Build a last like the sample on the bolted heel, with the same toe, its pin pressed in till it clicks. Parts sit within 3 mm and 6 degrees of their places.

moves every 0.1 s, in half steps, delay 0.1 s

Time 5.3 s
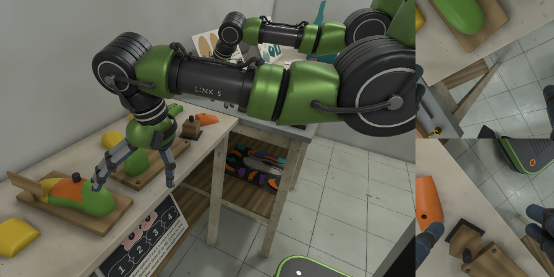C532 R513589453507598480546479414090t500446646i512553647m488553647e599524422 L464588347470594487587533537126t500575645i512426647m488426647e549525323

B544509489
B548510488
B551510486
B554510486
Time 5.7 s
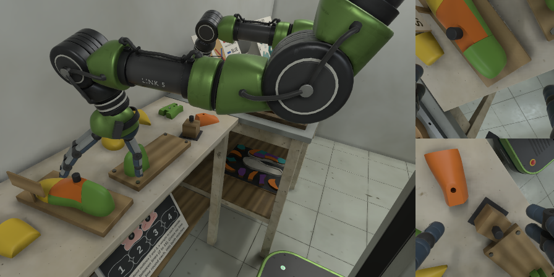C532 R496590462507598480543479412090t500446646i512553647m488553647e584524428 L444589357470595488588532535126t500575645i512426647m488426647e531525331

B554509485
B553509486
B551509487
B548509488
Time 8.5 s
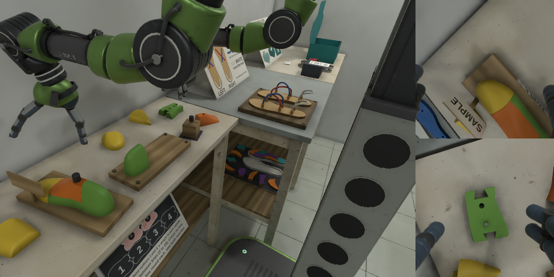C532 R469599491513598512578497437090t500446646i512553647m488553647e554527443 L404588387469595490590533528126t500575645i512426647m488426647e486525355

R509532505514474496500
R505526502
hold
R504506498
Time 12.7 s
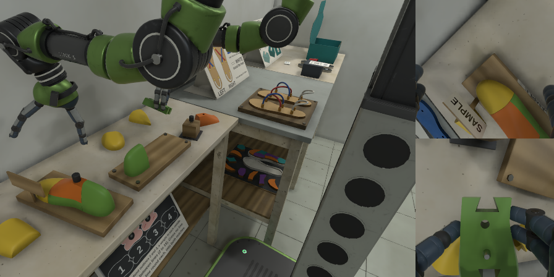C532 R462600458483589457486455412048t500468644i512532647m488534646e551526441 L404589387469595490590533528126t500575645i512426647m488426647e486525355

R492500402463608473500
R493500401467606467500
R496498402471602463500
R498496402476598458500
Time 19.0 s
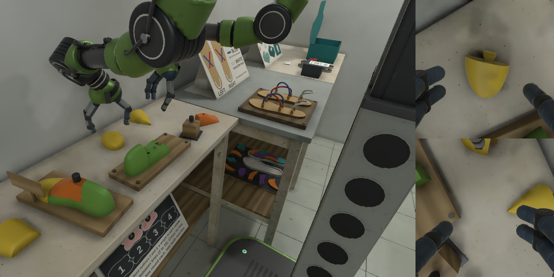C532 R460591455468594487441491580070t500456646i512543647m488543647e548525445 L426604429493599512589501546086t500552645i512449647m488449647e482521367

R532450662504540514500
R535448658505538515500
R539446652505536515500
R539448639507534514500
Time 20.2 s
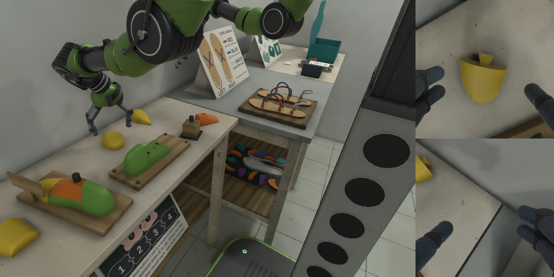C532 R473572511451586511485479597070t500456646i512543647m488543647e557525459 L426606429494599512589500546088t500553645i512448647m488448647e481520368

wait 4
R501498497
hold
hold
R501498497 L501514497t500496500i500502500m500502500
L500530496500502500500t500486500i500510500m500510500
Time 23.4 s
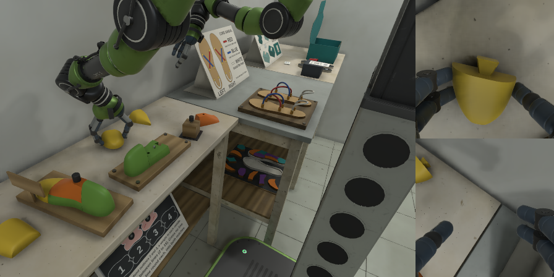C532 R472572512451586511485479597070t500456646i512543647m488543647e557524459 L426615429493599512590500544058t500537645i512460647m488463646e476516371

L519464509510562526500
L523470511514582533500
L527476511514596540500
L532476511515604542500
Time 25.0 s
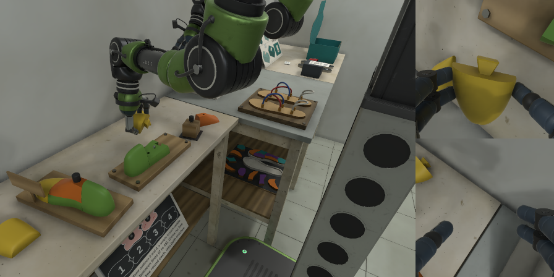C532 R473572512451586511485479597070t500456646i512543647m488543647e557524459 L449601432505588548476547415058t500537645i512460647m488463646e506530355

L550492479479612530500
L547494478474612530500
L546494476472612531500
L546496476470610530500
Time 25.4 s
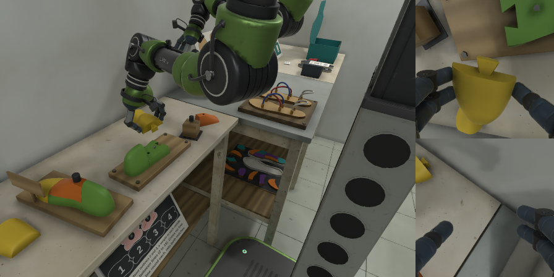C532 R473572512451586511485479597070t500456646i512543647m488543647e557524459 L457600429515594530422530444058t500537645i512460647m488463646e511531351

L544498475469608528500
L542502476469600528500
L535504477470592525500
L530508479474578521500
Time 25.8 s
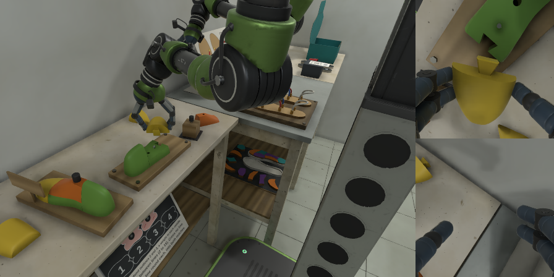C532 R473572512451586511485479597070t500456646i512543647m488543647e556524459 L464600424510599504401510497058t500537645i512460647m488463646e516532346

L525510484477564517500
L518514487484544514500
L512520492491526509500
L506520495497512504500
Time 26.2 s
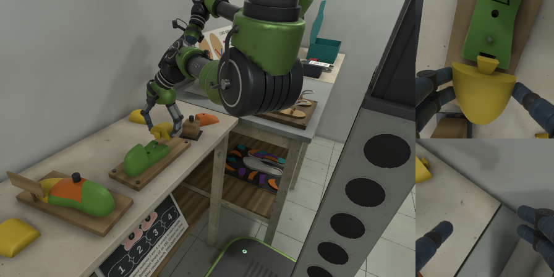C532 R473572512451586511485479597070t500456646i512543647m488543647e556524459 L468602421497599489406501535058t500537645i512460647m488463646e518532342

hold
hold
hold
hold
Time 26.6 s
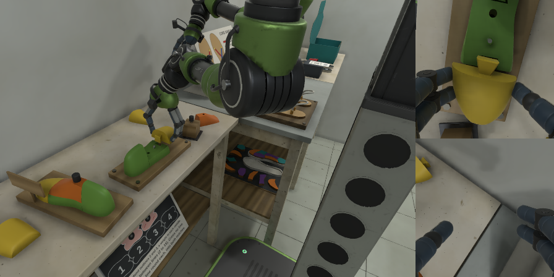C532 R473572512451586511485479597070t500456646i512543647m488543647e556524459 L469605421495599488408500540058t500537645i512460647m488463646e518532341

L499500498499498498500
L496504502499494498500
L495508503498492496500
L496512502
L499512498
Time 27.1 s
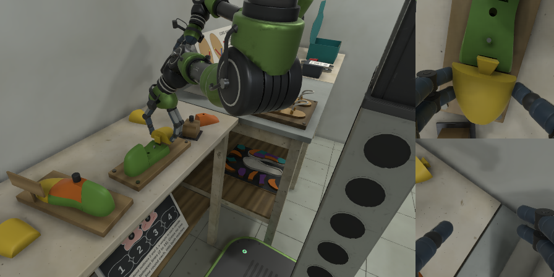C532 R473572512451586511485479597070t500456646i512543647m488543647e556524459 L468606421497599487407502538058t500537645i512460647m488463646e518532343

L502512499
L501512497
L502514499
L499514498
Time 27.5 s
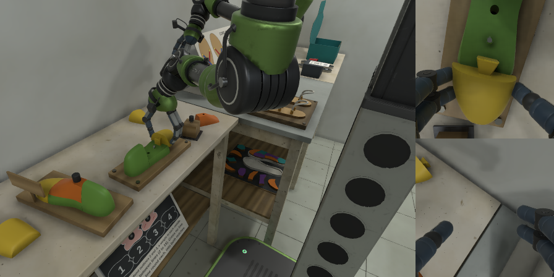C532 R473572512451586511485479597070t500456646i512543647m488543647e556524459 L468608421497599487407502537058t500537645i512460647m488463646e517532344

L500514500
L501514497
L501514497
L501514497
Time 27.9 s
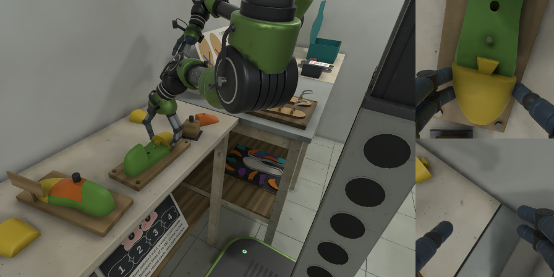C532 R473572512451586511485479597070t500456646i512543647m488543647e556524459 L468611421497599487407502537058t500537645i512460647m488463646e517532345

L501514497
L501512497
L502510499
hold
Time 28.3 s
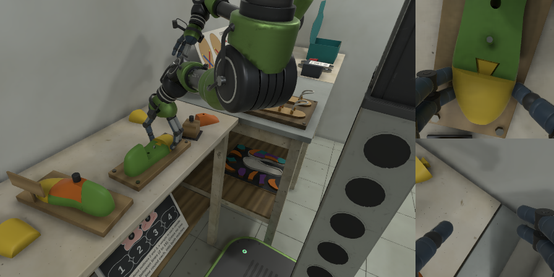C532 R473572512451586511485479597070t500456646i512543647m488543647e556524459 L468613421497599487407502537058t500537644i512460647m488463646e517532345

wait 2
L501502497t500485497i500516497m500512498
L501500497t500497500i500503500m500502500
L501490497t500501500i500499500m500499500
L501476497t500502500i500498500m500498500
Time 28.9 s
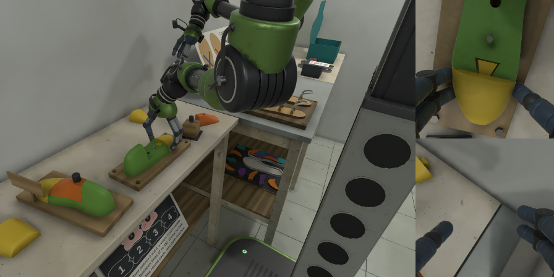C532 R473572512451586511485479597070t500456646i512543647m488543647e556524459 L468613421497599487407502537060t500537644i512459647m488462646e517532346

L503456501t500503500i500497500m500497500
L507442506502502499500t500507500i500494500m500494500
L523444525501510497500t500510500i500493500m500492500
L539454550502520495500t500508501i500496500
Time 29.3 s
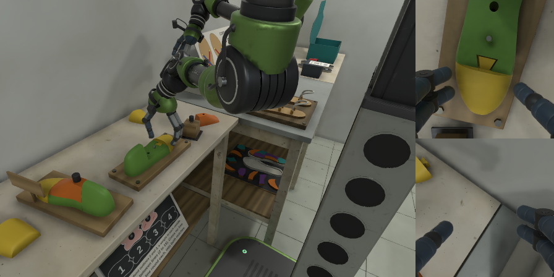C532 R473572512451586511485479597070t500456646i512543647m488543647e556524459 L468608422497599487407502537067t500541645i512456647m488459646e517532344

L562466584503532492500i500499500
L579478607506542489500
L593486622507548488500
L598490628508552489500
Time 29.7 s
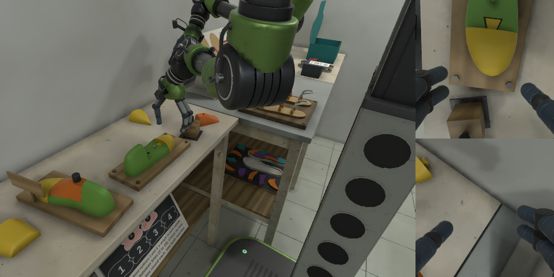C532 R473572511451586511485479597070t500456646i512543647m488543647e556524459 L476602433499599489414505550080t500549646i512452647m488453646e516532348

L596494629509552491500
L591496627513550494500
L580502617514544498500
L566508602513538500500
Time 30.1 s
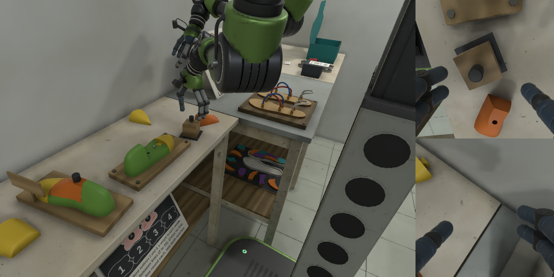C532 R473572512451586511485479597070t500456646i512543647m488543647e556524459 L491601454501600493432506573080t500549646i512452647m488453646e515530361

L550518578512530501500
L535526556509522500500
L520530533
L509526514504506500500
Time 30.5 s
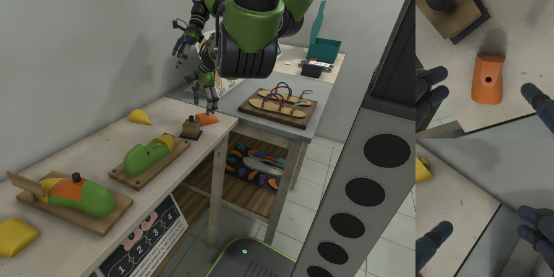C532 R473572512451586511485479597070t500456646i512543647m488543647e557524459 L501603469500600499447501585080t500549646i512452647m488453646e516527371

hold
hold
L501502497
hold
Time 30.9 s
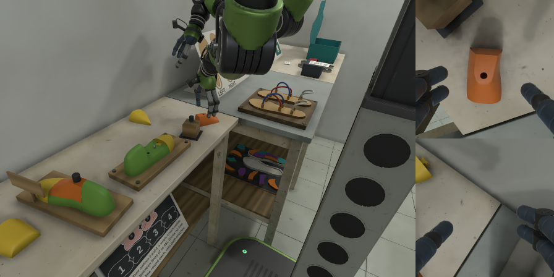C532 R473572512451586511485479597070t500456646i512543647m488543647e556524459 L502606472500600500449500586080t500549646i512452647m488453646e516526373

hold
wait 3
L498498496
hold
hold
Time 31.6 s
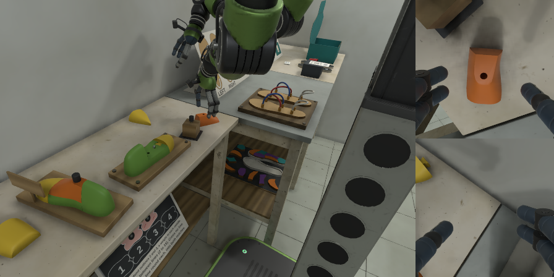C532 R473572512451586511485479597070t500456646i512543647m488543647e557524459 L502607472500600501449499586080t500549646i512452647m488453646e516526373

hold
L501512497t500496500i500504500m500505500
L501528497t500495500i500505500m500506500
L503546496500502500500
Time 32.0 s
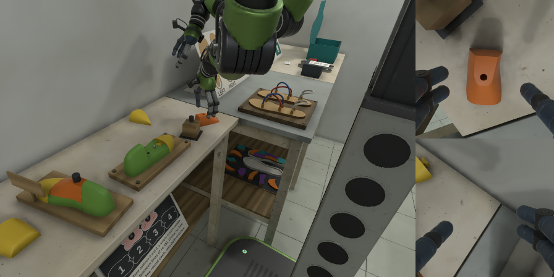C532 R473572512451586511485479597070t500456646i512543647m488543647e556524459 L502608471500600500449500586076t500548646i512454647m488455646e516526373

L503554496t500495500i500505500m500505500
L503548496t500499500i500501500m500501500
L501534497500500500500t500493500i500506500m500506500
L502518499t500497500i500503500m500501500
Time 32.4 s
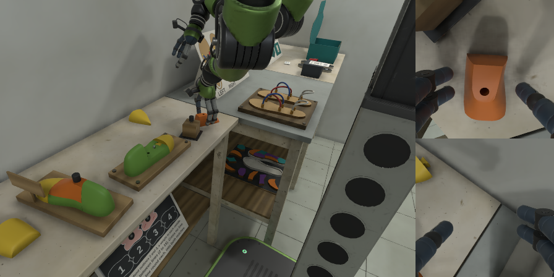C532 R473572512451586511485479597070t500456646i512543647m488543647e556524459 L502616471500600500450500587068t500543646i512458647m488459646e516525376

L501508497t500491499i500507499m500507500
Lt500501500i500501500m500499500
Lt500502500i500499500
hold
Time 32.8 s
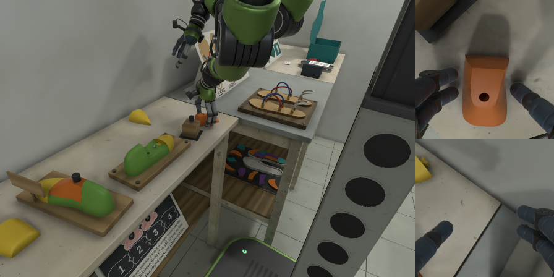C532 R473572512451586511485479597070t500456646i512543647m488543647e556524459 L502618471500600500450500587058t500538645i512462646m488463646e516524378

hold
Lt500491500i500509500m500509500
Lt500488500i500512500m500512500
Lt500488500i500512500m500512500
Lt500496500i500503500m500503500
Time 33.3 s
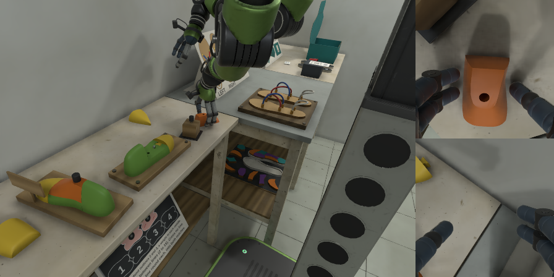C532 R473572512451586511485479597070t500456646i512543647m488543647e557524459 L502618471500600500450500587049t500534646i512467647m488467646e516524378

Lt500493498i500504499m500504499
Lt500483495i500512497m500512497
Lt500475490i500520494m500519494
Lt500476491m500519494
L499492498t500476491i500521494m500522494
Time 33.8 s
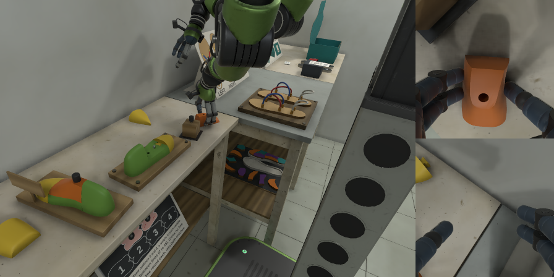C532 R473572512451586511485479597070t500456646i512543647m488543647e557524459 L502618471500600500450500587040t500528645i512471646m488471646e516524378

L499482498t500477492
L496462495500498500500
L487440491502496499500
L466420479504492498500
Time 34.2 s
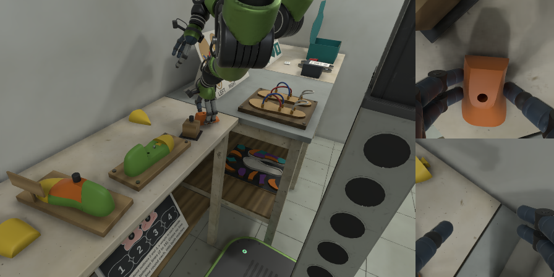C532 R473572512451586511485479597070t500456646i512543647m488543647e557524459 L502615472500600500450500587040t500528644i512471646m488471646e516525377

L438406463506484499500
L416406438508478498500
L402416414508472498500
L400436390505470497500
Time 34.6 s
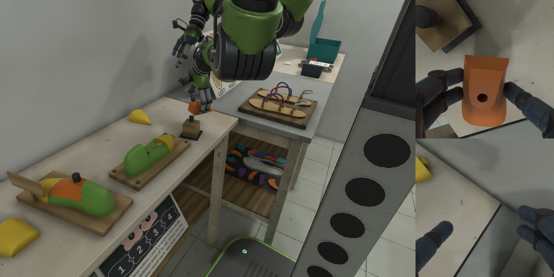C532 R473572512451586511485479597070t500456646i512543647m488543647e557524459 L494602467501600503444498583040t500528644i512471646m488471646e515528367

L406458370503470496500
L417478356499470498500
L426492347496470497500
L433504344496470500500
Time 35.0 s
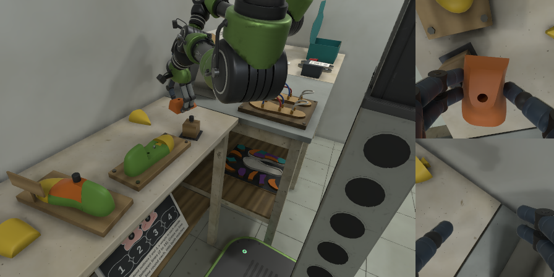C532 R473572512451586511485479597070t500456646i512543647m488543647e557524459 L478593448502600506431497572039t500528644i512471646m488471646e516531349

L440510345494472501500
L448518352492474502500
L455522367492476502500
L463528389493480503500
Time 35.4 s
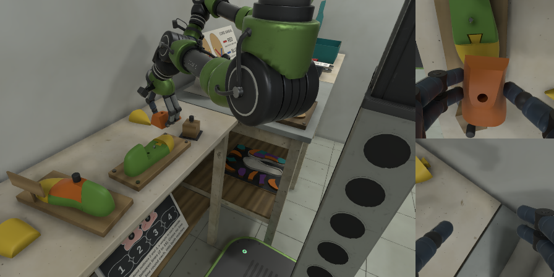C532 R473572511451586511485479597070t500456646i512543647m488543647e556524459 L467595423502600504420499560039t500528644i512471646m488471646e522532334

L471534414495486504500
L481534441495490504500
L487532464
L494522483498498501500
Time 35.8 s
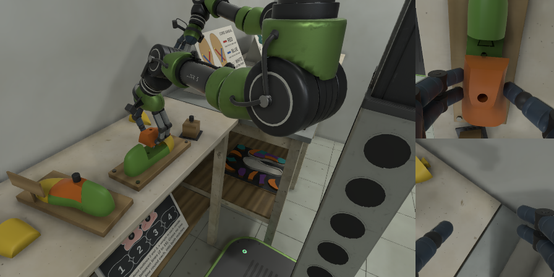C532 R473572511451586511485479597070t500456646i512543647m488543647e556524459 L462600407500600501415500552039t500528644i512471646m488471646e528530329

L498512492
hold
hold
hold
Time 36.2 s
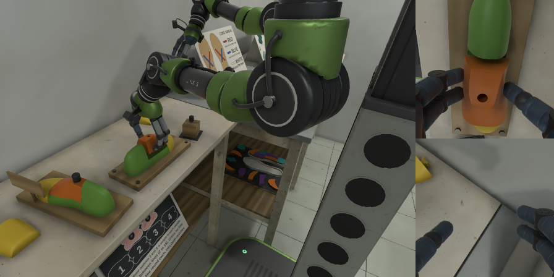C532 R473572512451586511485479597070t500456646i512543647m488543647e556524459 L461603405500600500414500551039t500528644i512471646m488471646e528530329

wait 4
L499500498
L497500495501498497500
L494502492502498495500
L494506492
L497510493
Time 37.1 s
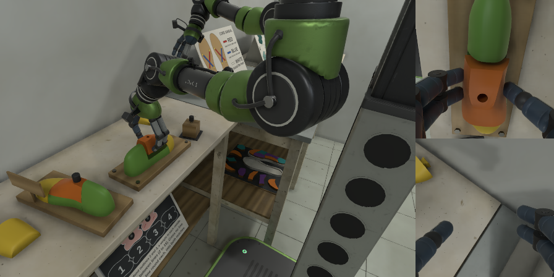C532 R473572512451586511485479597070t500456646i512543647m488543647e556524459 L461603404502600500414501551039t500528644i512471646m488471646e528530329

L500512496
L501514497
L502514499
L502514499
